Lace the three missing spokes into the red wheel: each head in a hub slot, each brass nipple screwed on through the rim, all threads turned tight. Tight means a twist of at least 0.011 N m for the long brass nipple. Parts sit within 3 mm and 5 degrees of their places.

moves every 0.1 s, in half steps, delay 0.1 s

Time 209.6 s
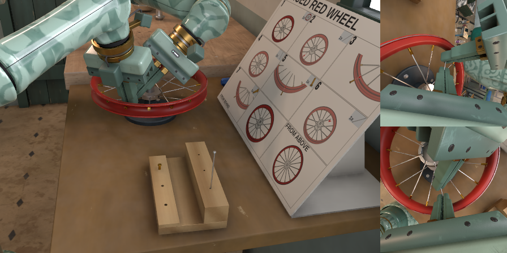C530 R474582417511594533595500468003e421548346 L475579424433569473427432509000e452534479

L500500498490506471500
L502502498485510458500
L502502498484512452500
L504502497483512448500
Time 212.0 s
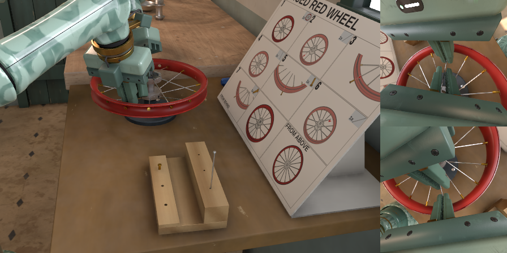C530 R474582417512594533595500468003e421548347 L477581424510587452411529536010e439537514

L488496502538476607500
L490494500534478597500
L492492500528482580500
L493492497516488548500
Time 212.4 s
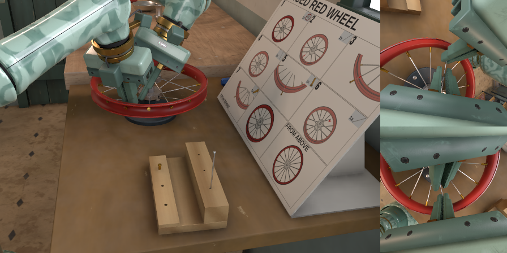C530 R474582417511594533595500468003e421548347 L475580424448580471415450517010e451533489

hold
hold
hold
L500500500502500500490
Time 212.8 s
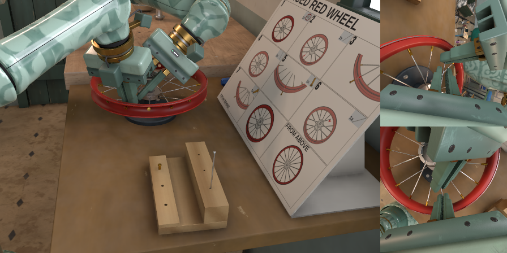C530 R474582417511594533595500468003e421548347 L475579424433569473427433509010e452534480

hold
hold
hold
L498500500500502498500
L498500500495504487500
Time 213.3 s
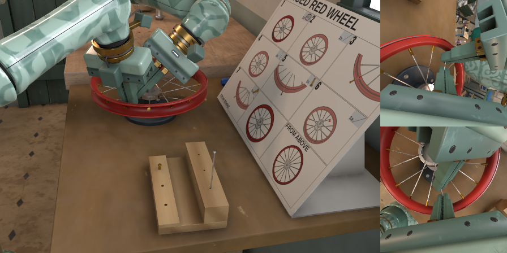C530 R474582417511594533595500468003e421548347 L475579424433569473427433509000e452534479

L500502500491506473500
L502502500488510460500
L502502500484512452500
L504502499481514449500
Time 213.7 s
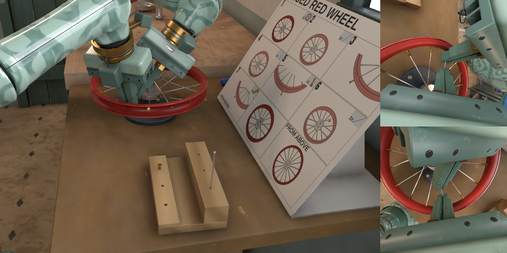C530 R474582417511594533595500468003e421548347 L475580424445579472416448516000e451533487

L504502499481514447500
L504502499483512446500
L504502497483512448500
L504502497481514449500
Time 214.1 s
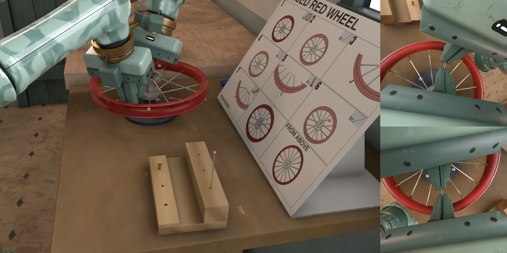C530 R474582417511594533595500468003e421549347 L476580424476590464405486528000e446533502

L504500497481514447500
L504500497481512447500
L505500497481512447500
L505500497481512447500
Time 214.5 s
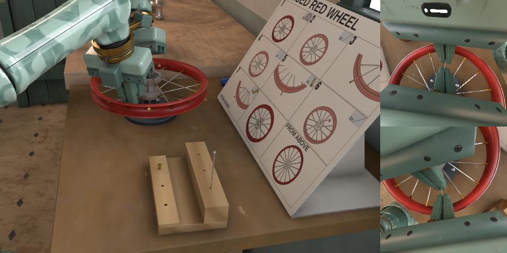C530 R474582417512594533595500468003e421549347 L477580423508588453411527536000e440536514

L504500497481512449500e464516544
L504500497483510456500
L502500498487508466510
L502500498494506481500
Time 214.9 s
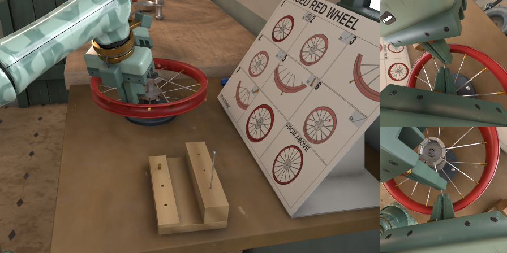C530 R474582417512594533595499468003e421548347 L477579423534573440431562537000e432540523

hold
hold
L498500498501498506500
L498502500513490534500
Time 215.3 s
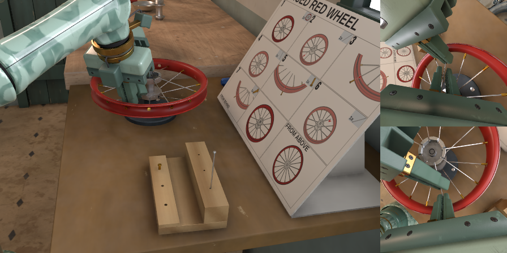C530 R474582417512594533595500468003e421548347 L478580423538568438437569537010e431541525

L496504503526484566500
L493504504535480591500
L488502502539476604500
L486498503540474608500
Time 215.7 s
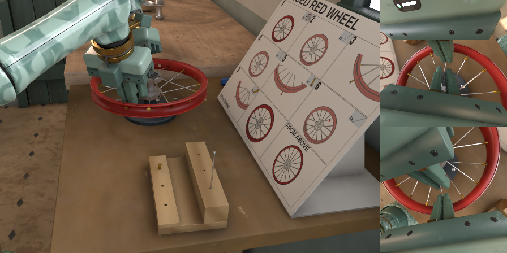C530 R474582417512594533595500468003e421548347 L477581424510587452412530536010e439536514

L488494500538474607500
L490492500534478597500
L492492500528482580490
L493494497516488548500
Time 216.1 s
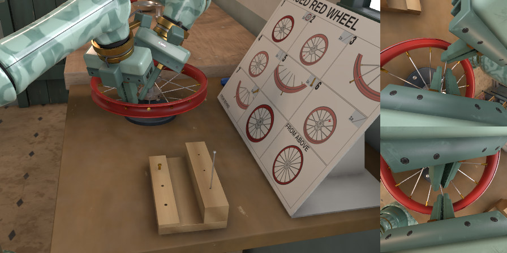C530 R474582417511594533595500468003e421548347 L475580424447580472415450518010e451533488

hold
hold
L498500498499500496500
L500500498495504487500
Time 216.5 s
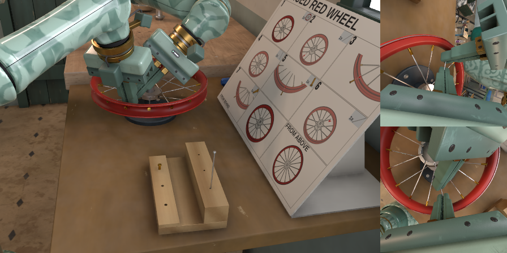C530 R474582417511594533595500468003e421548347 L475579424433569473427432509000e452534479

L500502498491508473500
L502502498488510460500
L502502498484510450500
L504502497481512447500
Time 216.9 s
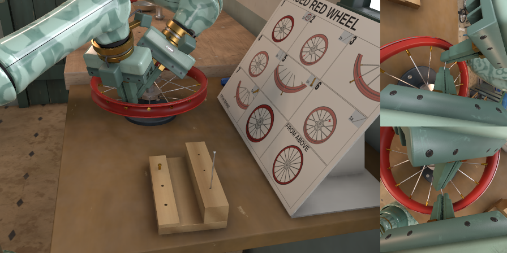C530 R474582417511594533595500468003e421548347 L475580424445579472417447516000e451532487

L504502497481514449500
L504502497481514449500
L503502495481512449500
L503500495481512449500
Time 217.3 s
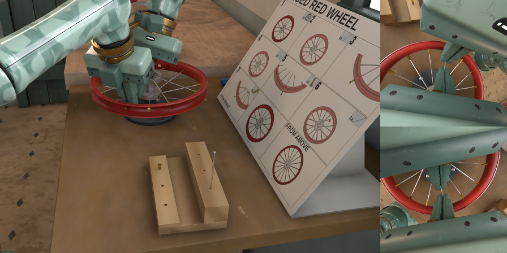C530 R474582417512594533595500468003e421548347 L476580424476590464405487529000e446533502

L503500495481512449500e472508553
L503500495481512449500
L503500495481514449500
L503500495481514449500
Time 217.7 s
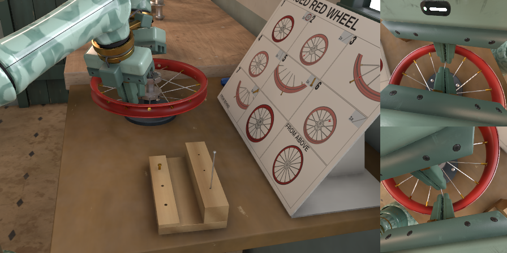C530 R474582417512594533595500468003e421548347 L477580424509588453411528536000e440535514

L503500495482512451500
L503498495483510458500
L501500496487508468510
L501500496494504481500
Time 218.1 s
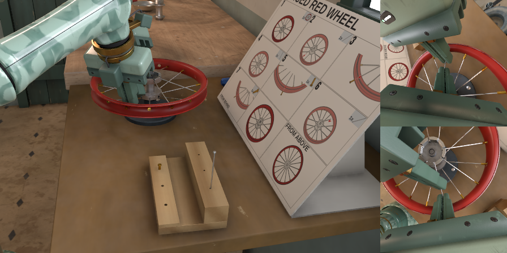C530 R474582417512594533595500468003e421548347 L478579423534573440431562537000e432540523

hold
hold
L500500500502498508500
L498502502513492536500
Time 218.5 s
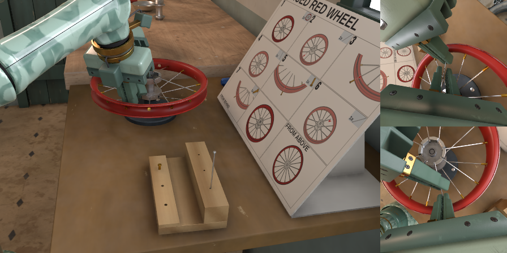C530 R474582417512594533595500468003e421548347 L478580423539568438437569536010e431541524

L496504503526484566500e548464445
L492504502535478591500
L491502504539476604500
L486498503538476609500
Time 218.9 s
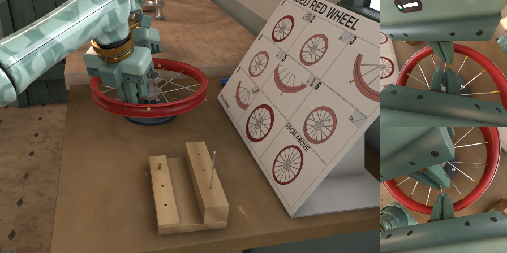C530 R474582417512594533595500468003e421549346 L477581423510587453411529536010e440535514

L486494503538476607500
L488494500534478597500
L491492498528480580490
L495494497517488545500
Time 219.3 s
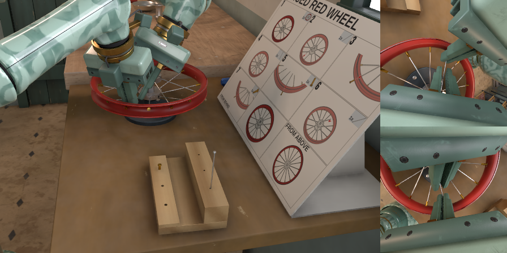C530 R474582417511594533595500468003e421548347 L475580424447580472415450518010e451532488

L498496498505496515500
L498498498500500502500
L498498498500500498500
L500500498497504486500
